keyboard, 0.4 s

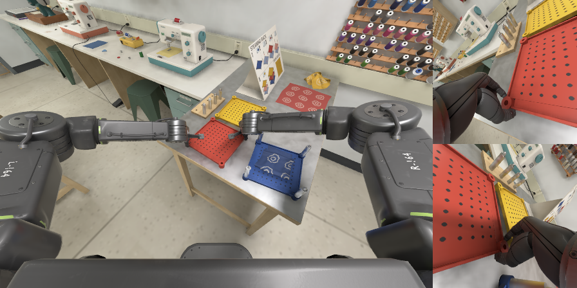R 131 532 463, 22 98 4, -14 -1 99, 12, tips 12 21 104, 12 55 105, 6 36 58, -8 35 51, -18 34 46. L -130 532 425, 0 100 0, 15 0 -99, 12, tips 13 -20 104, 13 -53 106, 5 -37 56, -8 -34 50, -18 -34 46. Base. Head 0 52. Camera 560, 0 79 61, 100 0 0

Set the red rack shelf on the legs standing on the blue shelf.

R> r2 x12 thumb 1 4 -1 index 0 -4 -2 middle 0 0 -3 ring 0 0 -2 little 0 0 -1 L> r3 x12 thumb 1 -4 -1 index 1 4 -2 middle 0 0 -1 ring 0 -1 -1 little 0 -1 -1
